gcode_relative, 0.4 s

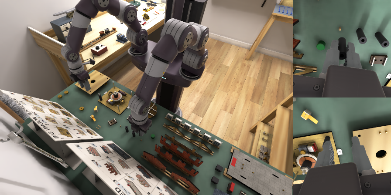R 454 -277 893, 1 0 -100, 1 -100 0, 34. L 480 141 848, 0 0 -100, 0 -100 0, 15. Base. Camera 731 349 1508, -52 -36 -77, -58 82 1

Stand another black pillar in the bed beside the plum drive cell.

T2 G91 G1 X-56.0 Y-63.1 Z28.1 A0.0 B0.0 C0.0 S7.4
